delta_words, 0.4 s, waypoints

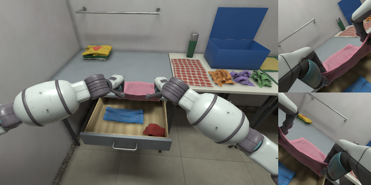R 105 498 572, -1 95 31, -5 -31 95, 0, tips 20 48 153, 26 64 155, 6 62 154. L -104 498 591, 7 95 31, -22 31 -92, 0, tips 18 -43 154, 26 -61 154, 7 -60 154. Base. Head 5 40. Camera 1361, 0 64 77, 100 0 0

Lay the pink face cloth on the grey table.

R right 4 down 11 away 40 tipnear 2 open 1t505525491i503481492m501493496 L right 4 down 9 away 42 tipnear 1t506472490i502516494m500508496 B500500500 E500500
